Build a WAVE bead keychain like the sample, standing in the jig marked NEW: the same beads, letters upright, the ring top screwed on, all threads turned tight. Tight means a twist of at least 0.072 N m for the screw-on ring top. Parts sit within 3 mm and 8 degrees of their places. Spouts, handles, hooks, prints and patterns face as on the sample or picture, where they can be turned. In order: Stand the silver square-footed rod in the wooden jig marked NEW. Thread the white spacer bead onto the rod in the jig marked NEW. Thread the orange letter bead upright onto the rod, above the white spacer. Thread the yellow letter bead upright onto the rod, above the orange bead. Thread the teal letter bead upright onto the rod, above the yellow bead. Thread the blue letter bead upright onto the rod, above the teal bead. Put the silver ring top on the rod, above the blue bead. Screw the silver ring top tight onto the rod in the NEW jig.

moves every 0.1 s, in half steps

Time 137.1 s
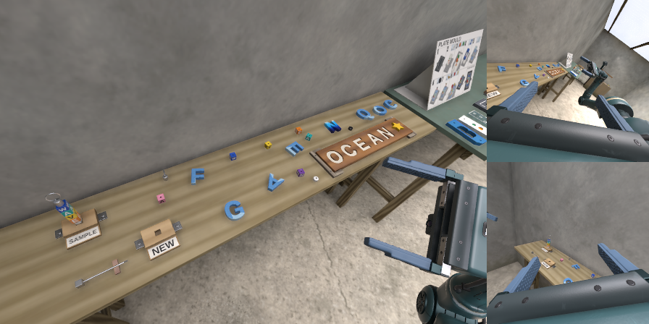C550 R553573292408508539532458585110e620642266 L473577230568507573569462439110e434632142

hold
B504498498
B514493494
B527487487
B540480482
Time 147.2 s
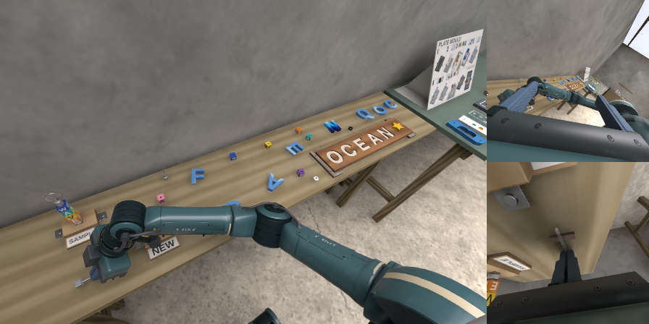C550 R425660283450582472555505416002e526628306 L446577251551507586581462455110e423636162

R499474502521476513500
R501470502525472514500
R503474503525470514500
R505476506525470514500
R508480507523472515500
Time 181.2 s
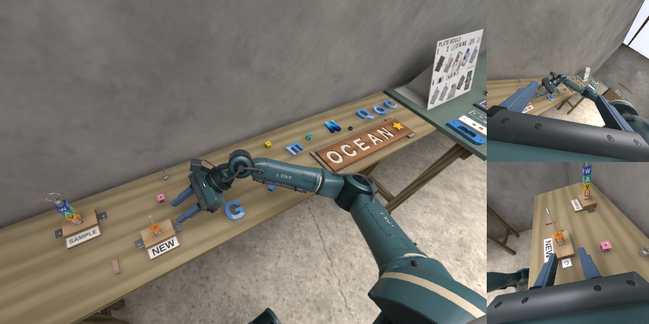C550 R469648322426557466458500591040e584624327 L446577251551507586581462455110e423636162

R576494583500538500500
R572494580500538500500
R570498579500538500500
R570496579500538500500
R570498579500538500500
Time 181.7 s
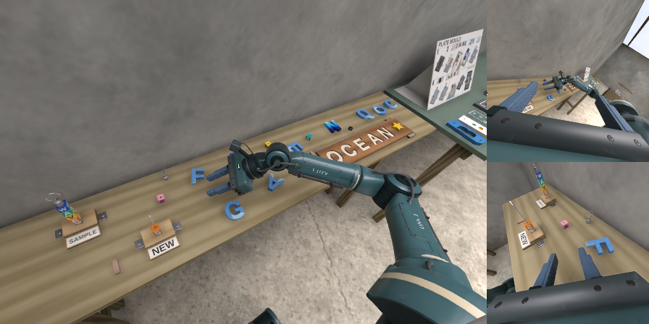C550 R486647341419557490488500599040e605617324 L446577251551507586581462455110e423636162

R571498577500540500500
R571498577500540500500
R571498577500538500500
R569498577500538500500
R569498577500540500500
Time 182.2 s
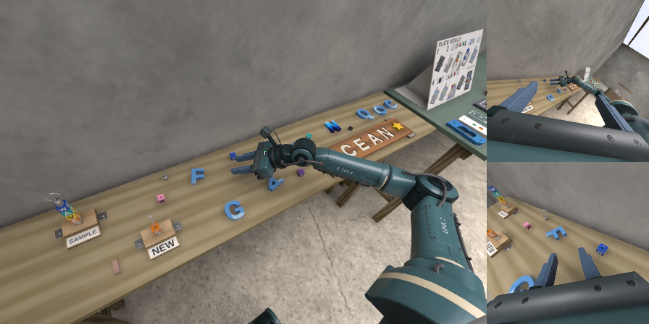C550 R506647363421557521526500597040e618610319 L446577251551507586581462455110e423636162

R571498575500540500500
R571500575500540500500
R571500575500538500500
R570502575500538500500
R568504574500540500500
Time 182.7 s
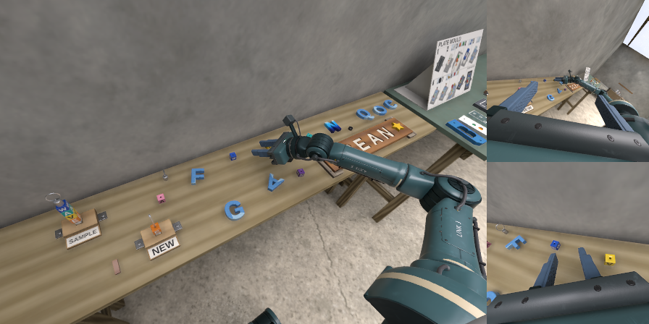C550 R525647383433557547558500582040e624607315 L446577251551507586581462455110e423636162

R562506571500540500500
R553512562500536500500
R540520549500532500500
R518526532500524500500
R501524517500516500500
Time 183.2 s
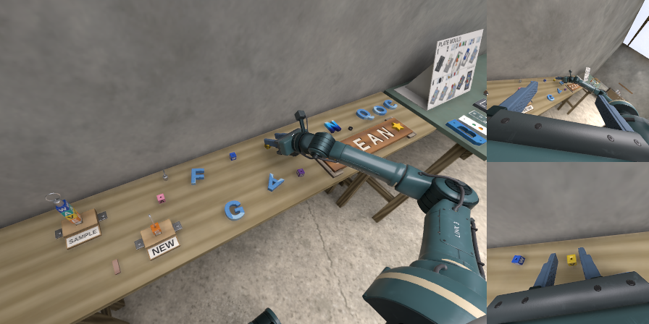C550 R536650396449557564578500562040e623609316 L446577251551507586581462455110e423636162

hold
R498504501
hold
hold
R497510503500498500494e497496503
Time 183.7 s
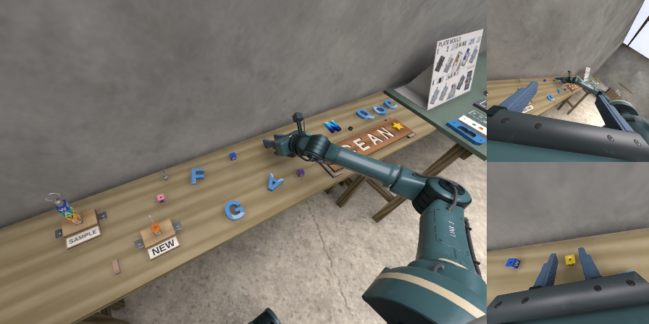C550 R536652398452557567581500559040e622610316 L446577251551507586581462455110e423636162

R496520507
R495526509500496500500
R496528505500496500500
R497524503
R499518502
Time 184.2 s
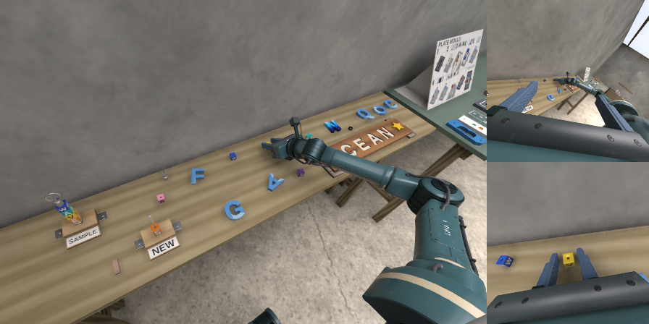C550 R535659399450557565580500561034e620612317 L446577251551507586581462455110e423636162

hold
hold
R500500500
R500500500500500500477
hold
hold
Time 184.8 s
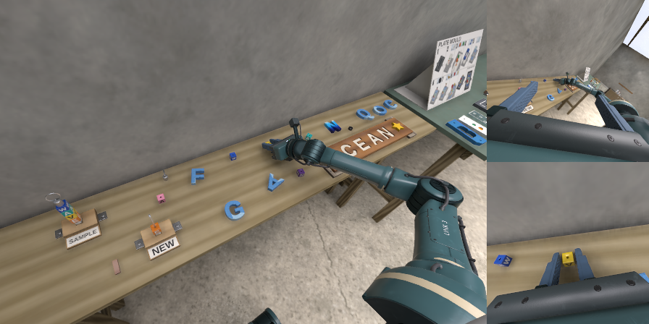C550 R535659399450557565580500561023e620612317 L446577251551507586581462455110e423636162

hold
hold
hold
R500500500500500500491
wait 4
R500482500500494500500
R495462494500486500500
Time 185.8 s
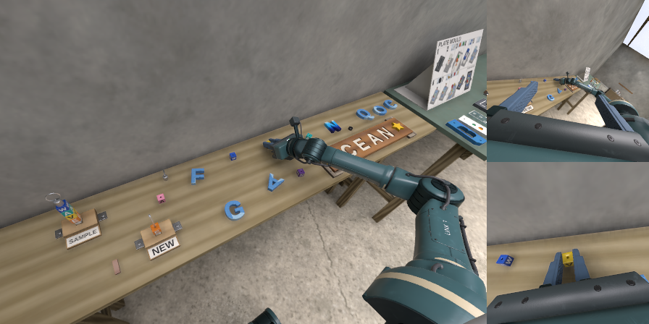C550 R535657399449557564578500563019e620612317 L446577251551507586581462455110e423636162

R478446477500476500500
R457444456500468500500
R437448438500464500500
R426458426500462500500
R420466420500460500500
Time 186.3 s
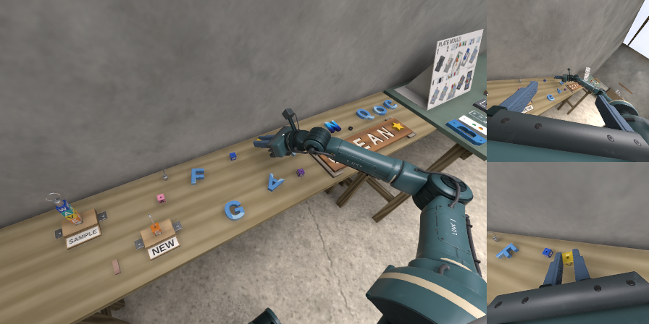C550 R521645385432557546556500583019e621607318 L446577251551507586581462455110e423636162

R420470418500462500500
R421472416500462500500
R419472415500462500500
R419474415500464500500e465504521
R421476416500464500500
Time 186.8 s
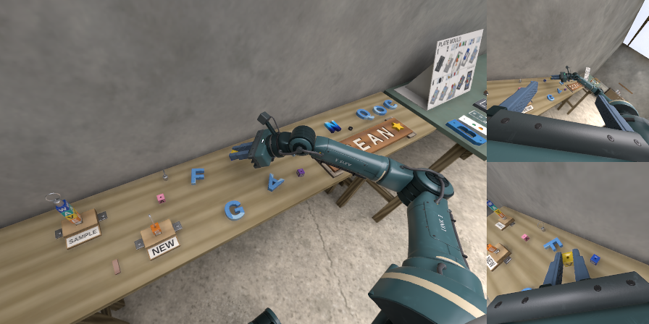C550 R502638366422557524529500596019e614609322 L446577251551507586581462455110e423636162

R423476416500464500500
R423476416500464500500
R423478416500464500500
R425478417500464500500
R426478420500466500500
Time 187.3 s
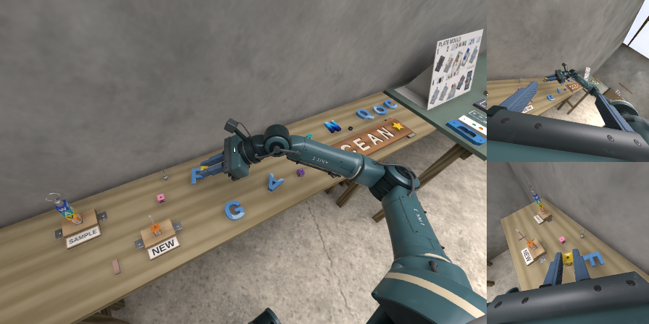C550 R480631342418557495494500600019e599612327 L446577251551507586581462455110e423636162

R428478420500466500500
R428480418500466500500
R430480421500466500500
R431480423500468500500
R433480424500468500500
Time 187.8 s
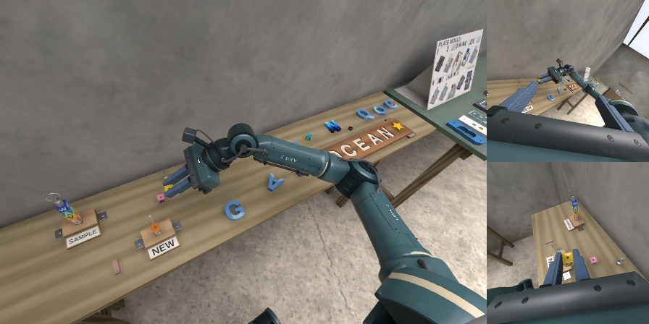C550 R462626321424557471464500593019e578614331 L446577251551507586581462455110e423636162

R436484427500470500500
R444486435500472500500
R461494455500478500500
R480502475499486502500
R492504491
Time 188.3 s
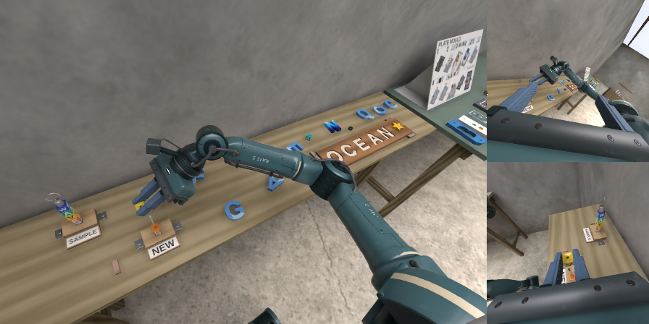C550 R451624309431557456447500585019e562614330 L446577251551507586581462455110e423636162

hold
hold
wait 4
R508506500501500498500
R515512500
R515516500
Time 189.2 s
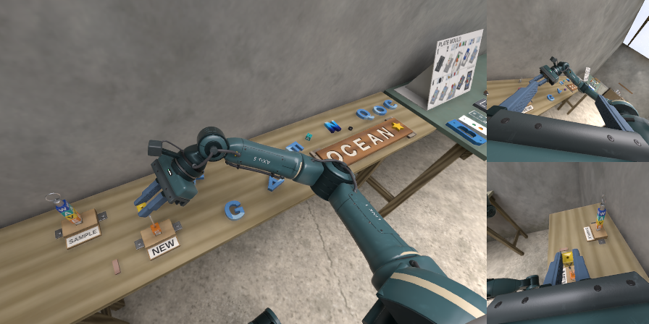C550 R452625309431558457447500585019e563614330 L446577251551507586581462455110e423636162

R508516500
R504518499
R502518501
R500516500
R500512500
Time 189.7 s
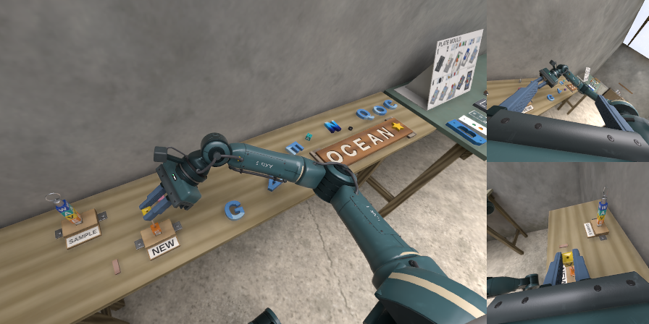C550 R454630309431558457447500585019e565617329 L446577251551507586581462455110e423636162

R500508500
hold
hold
hold
R500512500
R500526500e504504499
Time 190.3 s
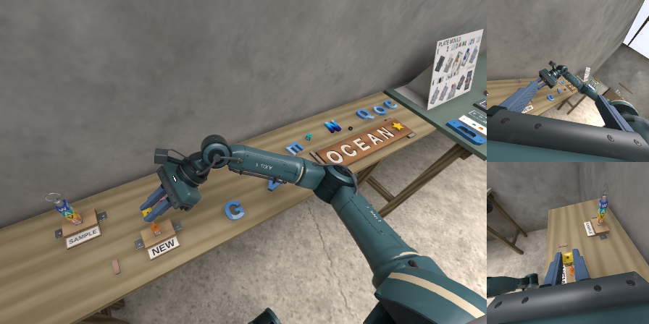C550 R454631309431558457447500585019e565617329 L446577251551507586581462455110e423636162

R500542500
R499550502
R500552500
R500546500
R500534500
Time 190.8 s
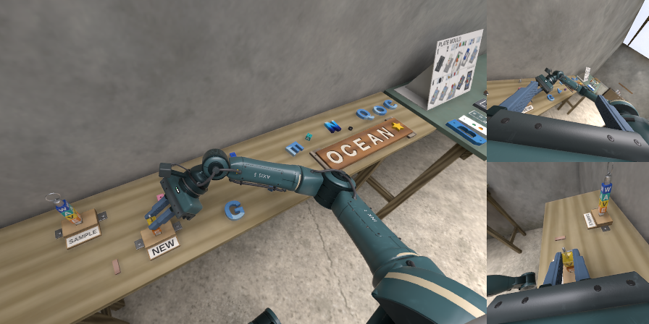C550 R454643309431558456447500585019e566622328 L446577251551507586581462455110e423636162

R499522502500500500521
R500510500
R500504500
hold
hold
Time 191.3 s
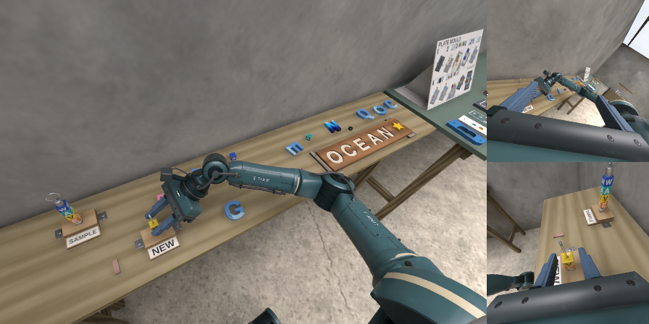C550 R454646309431557456447500585040e566623327 L446577251551507586581462455110e423636162

hold
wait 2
R516494509
R534490520
R559484540500502500500
R576482552500506500500
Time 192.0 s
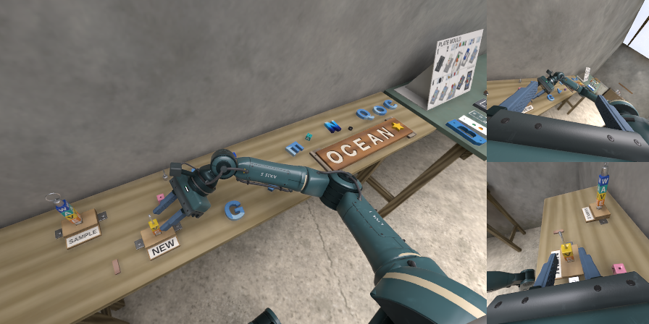C550 R459645312431558457447500585040e573623328 L446577251551507586581462455110e423636162

R588486564500510500500
R588494568499516498500
R588498570499518498500
R585498571501520498500
R585500571501522498500
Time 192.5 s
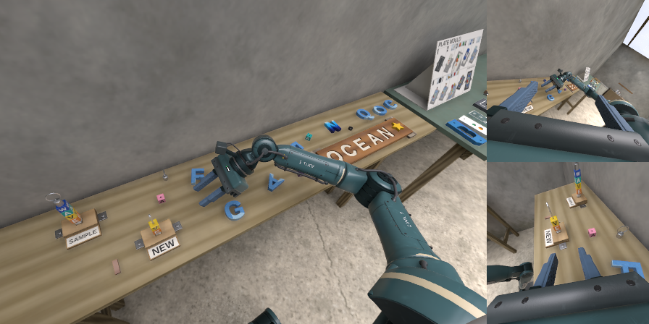C550 R483642331426558467460501591040e595619327 L446577251551507586581462455110e423636162

R585500571501522498500
R587500572499522498500
R587502574499522498500
R587504574501524498500
R587504574501524498500
